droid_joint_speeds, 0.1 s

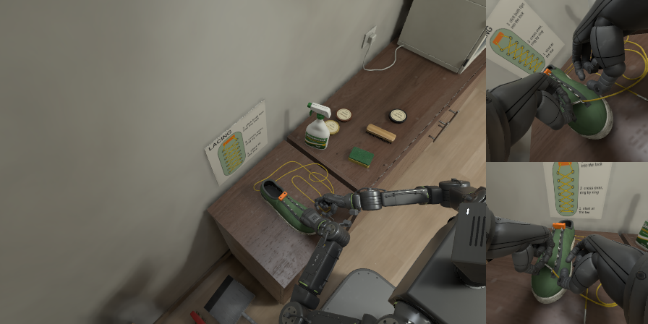R joints 8 37 -43 119 9 -41 81, 452 -49 89, 16 68 -72, 99 -12 11, 5, tips 14 27 91, 15 52 92, 5 36 62, -9 33 55, -18 33 50. L joints 39 25 -75 113 0 -80 67, 463 -1 79, 19 0 -98, -96 21 -19, 0, tips 15 -32 91, 16 -43 92, 5 -36 58, -9 -34 51, -18 -34 47. Torso joints 780. Base. Camera 256 398 1295, 41 -29 -86, -71 -70 -10

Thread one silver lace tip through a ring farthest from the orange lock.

[0.04, -0.02, 0.02, 0.15, -0.12, -0.18, -0.05, 0.94, 0.000, 0.000, 0.000, 0.000, 0.000, 0.000, 0.000, 0.000, 0.000, 0.000, 0.000, 0.000, 0.000, 0.000, 0.000, 0.03, 0.04, 0.04, 0.06, 0.05, -0.03, -0.03, 1.00, 0.000, 0.000, 0.000, 0.000, 0.000, 0.000, 0.000, 0.000, 0.000, 0.000, 0.000, 0.000, 0.000, 0.000, 0.000, 0.000, 0.000, 0.000, 0.00]
